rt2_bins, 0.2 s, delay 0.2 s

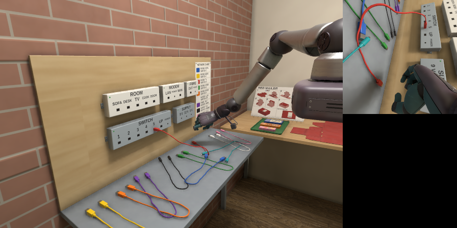R 633 -221 914, 64 -31 -71, 48 88 5, 17, tips 17 25 106, 17 69 108, 6 44 74, -10 40 66, -22 39 60. Base. Camera 79 723 1278, 61 -76 -24, -79 -62 -4

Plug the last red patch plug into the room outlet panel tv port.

0 136 128 123 128 128 129 210 128 128 128 128 128 128 128 128 128 128 128 128 128 128 128 128 128 128
